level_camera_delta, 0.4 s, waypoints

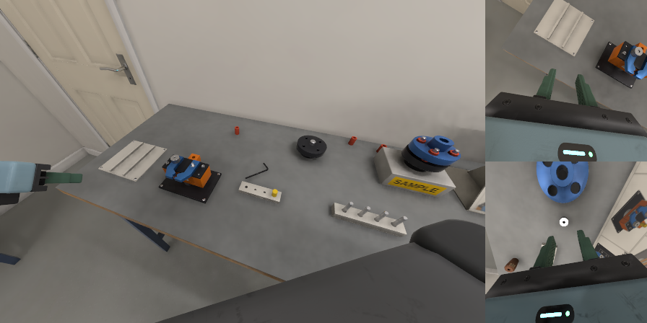R 853 330 32, 1 100 1, -15 -1 99, 42. L -395 286 217, 1 81 59, 100 1 -2, 38. Base. Head -14 47. Camera 446, 0 73 68, 100 0 0

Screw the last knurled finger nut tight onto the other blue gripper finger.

R501554493 L500500500 B500500500 E505497
